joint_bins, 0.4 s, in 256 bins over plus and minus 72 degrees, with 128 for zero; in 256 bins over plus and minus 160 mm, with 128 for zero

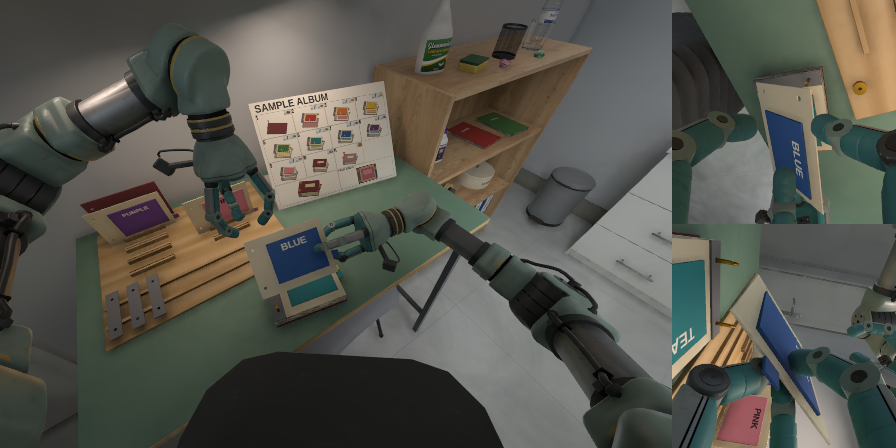R joints 52 24 -60 79 -66 82 92, 445 55 126, -40 91 -8, 29 21 93, 0, tips 0 -7 146, 10 6 147, -6 3 146. L joints 90 41 -70 105 -123 139 59, 426 186 219, -23 -11 -97, 71 66 -24, 44, tips 0 30 147, 26 -15 146, -26 -15 146. Torso joints 404. Base. Camera 107 4 559, 68 4 -73, 5 -100 0

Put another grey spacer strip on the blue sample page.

131 131 122 125 128 132 164 34 128 129 128 128 129 129 128 126 127 109 152 133 136 120 123 159 80 128 128 128 128 128 128 128 128 128 128 128 128 128
